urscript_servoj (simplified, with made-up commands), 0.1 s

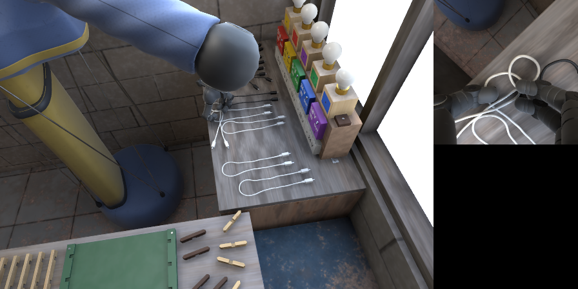R joints 69 49 -114 115 -58 -29 121, 509 -270 787, 0 0 -100, 87 49 0, 24, tips 0 -23 159, 15 24 159, -15 25 160. Torso joints 906. Camera 297 -1047 1683, 14 57 -81, 93 -36 -10
servoj([1.2081, 0.8538, -1.9963, 2.0020, -1.0084, -0.5025, 2.1155])
rq_move(214)
set_thumb([0.000, -0.023, 0.159])
set_index([0.015, 0.024, 0.159])
set_middle([-0.015, 0.025, 0.160])
set_torso([0.906])

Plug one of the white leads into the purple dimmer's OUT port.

servoj([1.2079, 0.8530, -1.9963, 2.0011, -1.0087, -0.5023, 2.1159])
rq_move(211)
set_index([0.015, 0.027, 0.160])
set_middle([-0.015, 0.026, 0.160])
